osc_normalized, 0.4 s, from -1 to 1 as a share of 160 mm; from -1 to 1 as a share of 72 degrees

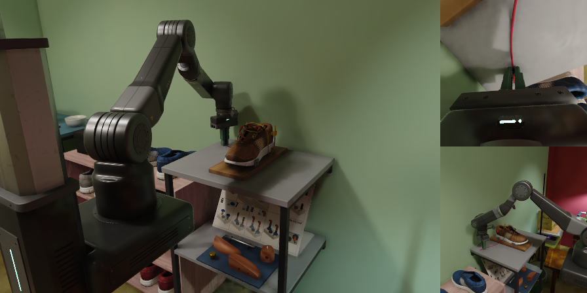R 716 146 812, 0 0 -100, -93 38 0, 5. Base. Camera -422 -623 1253, 78 54 -32, 57 -82 -3

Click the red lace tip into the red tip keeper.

[-0.010, -0.021, 0.161, -0.055, 0.021, 0.086, 1.00, 0.000, 0.000, 0.000]
